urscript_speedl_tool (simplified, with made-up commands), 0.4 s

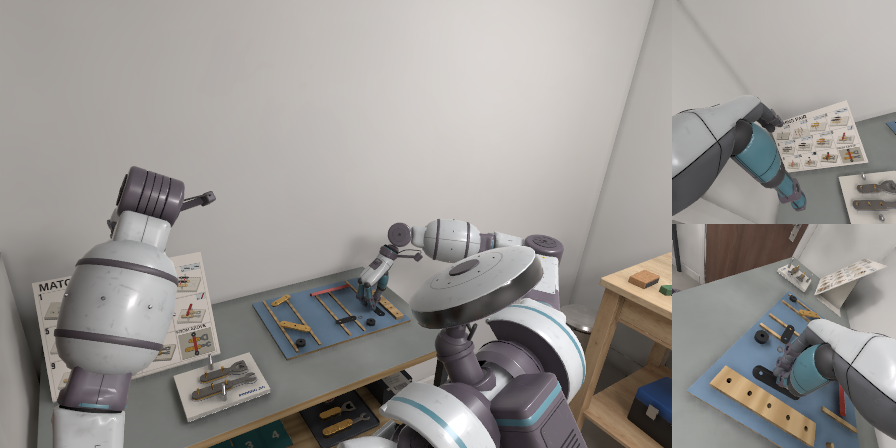R 150 854 1294, 0 100 0, -84 0 -54, 0, tips 22 53 152, 34 62 154, 8 62 153. L -367 435 792, -11 97 23, 71 24 -67, 119, tips 22 14 152, 30 -130 154, 6 -130 154. Base. Camera 884, 1 40 92, 100 -3 0

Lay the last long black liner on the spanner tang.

right: speedl(in_tool([-0.001, -0.009, -0.031, 0.00, 0.01, 0.29]), a=5)
right: rq_move(255)
right: set_thumb([-0.002, -0.016, 0.009])
right: set_index([0.000, 0.007, 0.005])
right: set_middle([0.002, 0.005, 0.006])
left: speedl(in_tool([0.000, 0.000, 0.000, 0.00, 0.00, 0.00]), a=5)
left: rq_move(0)
left: set_thumb([0.000, 0.000, 0.000])
left: set_index([0.000, 0.000, 0.000])
left: set_middle([0.000, 0.000, 0.000])
set_base([0.000, 0.000, 0.000])
